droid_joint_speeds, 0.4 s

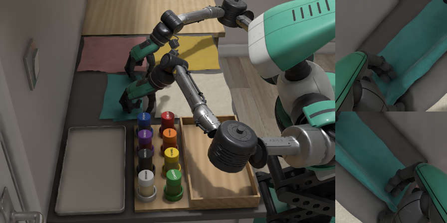R joints 128 70 -86 115 -103 69 -143, 615 -244 16, 5 1 -100, 98 19 5, 32, tips 15 23 124, 24 70 126, 6 70 126, -10 40 66, -21 39 60. L joints 132 21 -90 96 70 -75 64, 625 -53 19, 3 -1 -100, -97 26 -4, 43, tips 14 -18 124, 24 -76 125, 6 -76 125, -10 -40 66, -21 -40 59. Torso joints 35. Base. Camera 617 1008 863, -6 -78 -63, -100 7 1

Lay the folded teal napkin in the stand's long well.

[-0.03, 0.00, -0.02, -0.01, -0.02, -0.03, 0.00, 0.66, 0.000, 0.000, 0.000, 0.000, 0.000, 0.000, 0.000, 0.000, 0.000, 0.000, 0.000, 0.000, 0.000, 0.000, 0.000, 0.01, 0.00, -0.07, 0.00, 0.00, 0.06, 0.02, 0.55, 0.000, 0.000, 0.000, 0.000, 0.000, 0.000, 0.000, 0.000, 0.000, 0.000, 0.000, 0.000, 0.000, 0.000, 0.000, 0.001, 0.000, 0.000, 0.000]
